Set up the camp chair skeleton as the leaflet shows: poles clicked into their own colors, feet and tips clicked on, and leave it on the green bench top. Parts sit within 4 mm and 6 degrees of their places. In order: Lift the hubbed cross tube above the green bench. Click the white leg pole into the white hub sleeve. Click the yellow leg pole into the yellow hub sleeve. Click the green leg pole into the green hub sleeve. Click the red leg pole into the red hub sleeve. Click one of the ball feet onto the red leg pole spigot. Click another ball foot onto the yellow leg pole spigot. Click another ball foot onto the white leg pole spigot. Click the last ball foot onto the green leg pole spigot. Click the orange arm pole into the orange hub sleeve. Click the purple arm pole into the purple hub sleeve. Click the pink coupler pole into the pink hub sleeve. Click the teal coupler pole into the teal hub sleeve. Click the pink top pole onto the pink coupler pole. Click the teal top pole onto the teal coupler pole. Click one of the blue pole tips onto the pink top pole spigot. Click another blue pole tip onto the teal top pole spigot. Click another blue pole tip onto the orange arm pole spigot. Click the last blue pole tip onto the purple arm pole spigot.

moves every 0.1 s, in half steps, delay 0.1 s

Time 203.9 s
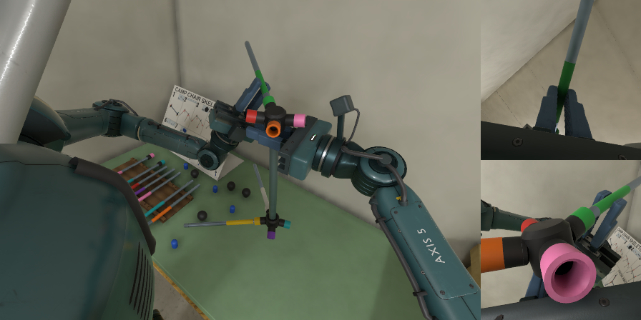C538 R510552344418504558556480581018e566572242 L513536360545411495412457479011e417577386

L496502509499504502500
L497500512497502501517
L496500509
hold
L499500502
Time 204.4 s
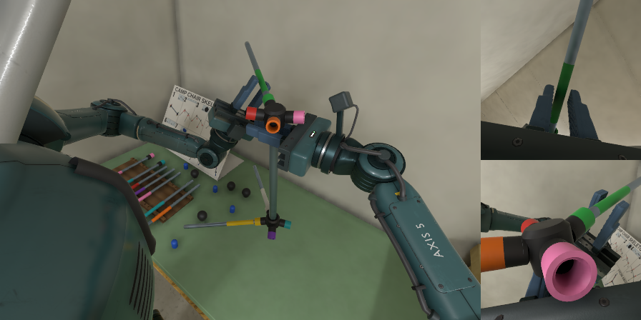C538 R510551346419505558556481581018e566572244 L512536362545411495412457480028e416577387

hold
hold
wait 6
L501498503502500501500
L498496508504500500500
L498494513504500500500
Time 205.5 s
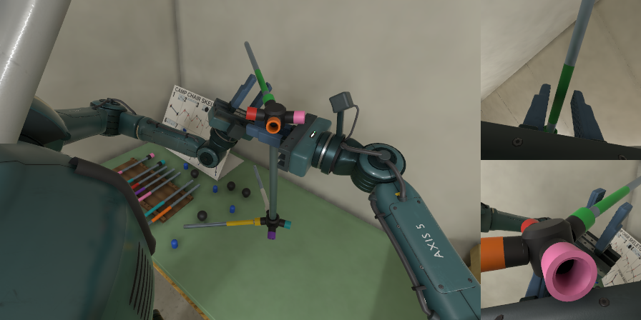C538 R510551346419505558556481581018e566572244 L513536362545411495412457480028e416577387

L499494517504500500500
L499494515505500503500
L501496512
L500498504502500501500
hold
